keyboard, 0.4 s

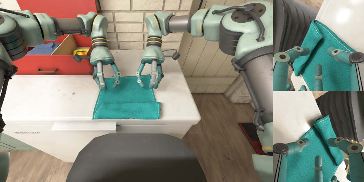R 54 339 335, -9 71 -70, -82 -45 -35, 44, tips 0 -30 147, 26 15 147, -26 15 146. L -119 339 327, 15 71 -69, -84 45 29, 44, tips 0 30 147, 26 -15 147, -26 -15 147. Base. Head 0 48. Camera 400, 0 75 66, 100 0 0

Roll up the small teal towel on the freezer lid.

R> r14 s2 i11 e1 z3 thumb 0 -1 0 index 1 1 0 middle -1 1 0 L> r14 s2 i10 q1 j1 z3 thumb 0 1 0 index 1 -1 0
